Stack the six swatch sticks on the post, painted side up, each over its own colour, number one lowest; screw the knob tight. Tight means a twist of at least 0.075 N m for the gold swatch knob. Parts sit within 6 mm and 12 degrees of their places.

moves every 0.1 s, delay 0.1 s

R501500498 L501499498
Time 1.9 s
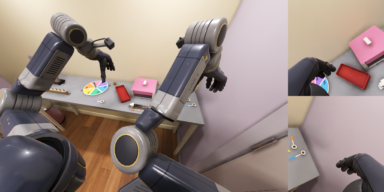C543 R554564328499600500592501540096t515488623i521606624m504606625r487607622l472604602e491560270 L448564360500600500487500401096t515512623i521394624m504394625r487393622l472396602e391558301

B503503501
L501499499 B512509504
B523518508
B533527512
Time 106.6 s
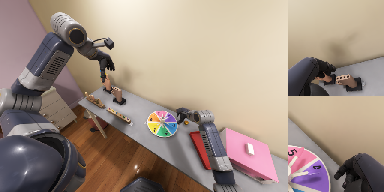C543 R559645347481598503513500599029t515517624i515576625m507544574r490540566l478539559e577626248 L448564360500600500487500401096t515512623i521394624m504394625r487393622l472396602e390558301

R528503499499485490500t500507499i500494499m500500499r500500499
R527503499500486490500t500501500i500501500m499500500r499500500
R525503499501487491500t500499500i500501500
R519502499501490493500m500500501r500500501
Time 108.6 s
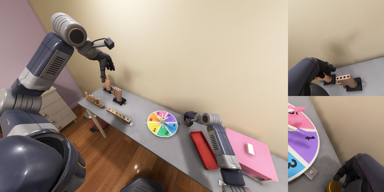C543 R574657347500600500486500599023t515520624i515573625m506543575r490540567l479539560e581625246 L448564360500600500487500401096t515512623i521394624m504394625r487393622l472396602e390558301

hold
Rt500504500i500497500r500500499
Rt500505500i500496500
hold
Rt500504500i500496500
Rt500504500i500496500
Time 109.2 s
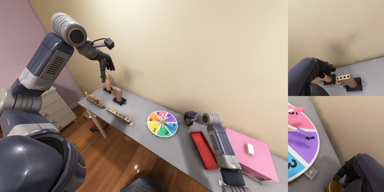C543 R574657347500600500486500599015t515526624i516569625m506544575r490540566l479539560e581625246 L448564360500600500487500401096t515512623i521394624m504394625r487393622l472396602e390558301

Ri500496500
Rt500499500i499500500
Rt500503499i500496499m500500499l500500499
Rt501508498i501492498m500500497r500500497l500500497
Rt501511497i502489497
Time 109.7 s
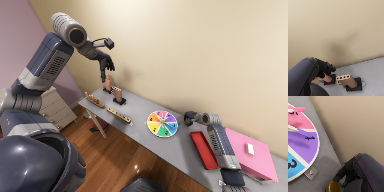C543 R574657347500600500486500599014t515527624i515567625m506544574r490540566l479539559e581625246 L448564360500600500487500401096t515512623i521394624m504394625r487393622l472396602e390558301

R500499499m500500497r500500497l501500497
R497493499500498500500t500511498m500500497r500500497l501501498
R492486499500494500500m500500497r500500497l501501498
R485483499501490500500t501510498m500500497r500500497l500500498
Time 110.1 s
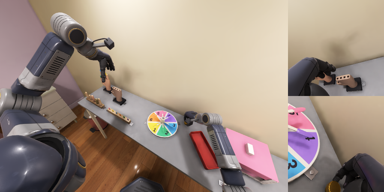C543 R573655347500600500484500599012t515528624i516566625m507544570r490540561l479540556e582624247 L448564360500600500487500401096t515512623i521394624m504394625r487393622l472396602e390558301

R479483500501486501500m500500497r500500497l500500498
R475484500500483500500e509490512
R473485500500482500500m500500497r500501498l500501498
R472486500500481500500
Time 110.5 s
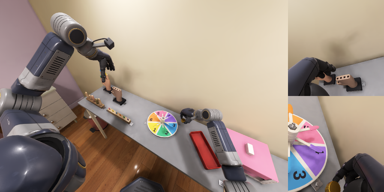C543 R564648347500600500462500593012t515528624i516566625m507544567r491540558l479540553e585621251 L448564360500600500487500401096t515512623i521394624m504394625r487393622l472396602e390558301

R472486500500481501500m500500497l500501498
R472486500500481500500m500501498r499501499
R472486500500481500500
R472486500500481500500
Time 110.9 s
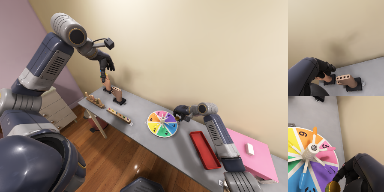C543 R551643347500600500437500578013t515528624i516566625m507544563r490541557l478541551e586617259 L448564360500600500487500401096t515512623i521394624m504394625r487393622l472396602e390558301

R473486500500481501500r500502499
R473486500500481501500
R473487500500482500500
R475489499500483500500
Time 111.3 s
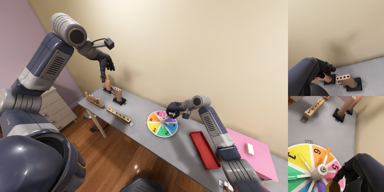C543 R539637348500600500418500557013t515528624i516566625m507545563r490543556l478541551e584611268 L448564360500600500487500401096t515512623i521394624m504394625r487393622l472396602e390558301

R478492499500485501500
R484499499500489501500
R490505499501493500500
R496504499501496500500
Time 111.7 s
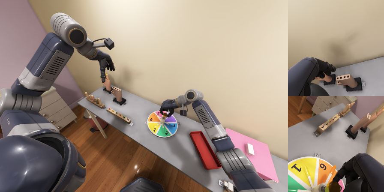C543 R531635348500600500408500540013t515528624i516566625m507545563r490543556l478541551e582608272 L448564360500600500487500401096t515512623i521394624m504394625r487393622l472396602e390558300

R499501499
hold
hold
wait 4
R501501499t502511497i500491498
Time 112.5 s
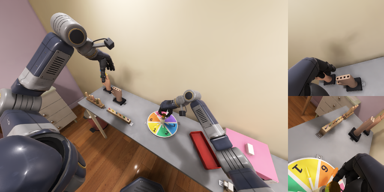C543 R530636348500600500407500537013t515528624i516566625m507545563r490543556l478541551e581608272 L448564360500600500487500401096t515512623i521394624m504394625r487393622l472396602e390558301

R501503499
R501504498
R501504498499500499500
R501504499
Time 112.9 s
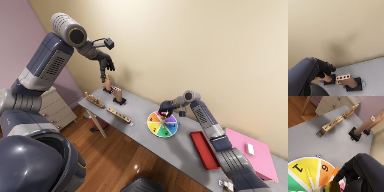C543 R530638348500600500407500538012t517529624i515567625m507545563r490543556l478541551e581609272 L448564360500600500487500401096t515512623i521394624m504394625r487393622l472396602e390558301

R500504499500500500500
R500505499t500509498i502489498
R501504498
R501499499
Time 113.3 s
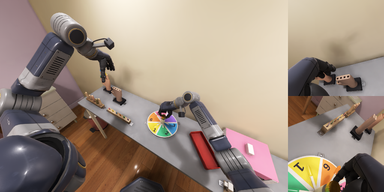C543 R530639348500600500407500537012t517528624i515567625m507545563r490543556l478541551e581609272 L448564360500600500487500401096t515512623i521394624m504394625r487393622l472396602e390558301

hold
hold
hold
R501500498
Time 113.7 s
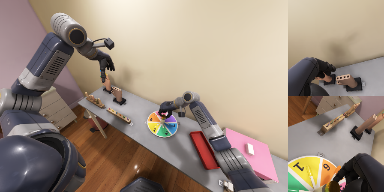C543 R530639348500600500407500538012t517528624i515567626m507545563r490543556l478541551e581609272 L448564360500600500487500401096t515512623i521394624m504394625r487393622l472396602e390558301

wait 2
R501500499500507500500
R501500499500519500500
R501500498500530500500t499510497i501490497
R501500498500537500500
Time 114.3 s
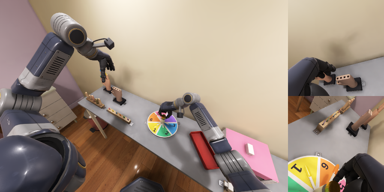C543 R530639348500600500416500554012t516528624i515567626m507545563r490543556l478541551e581613267 L448564360500600500487500401096t515512623i521394624m504394625r487393622l472396602e390558301

R501500499500540500500
R501500499500541500500
R501499499500538500500
R501499499500533499500
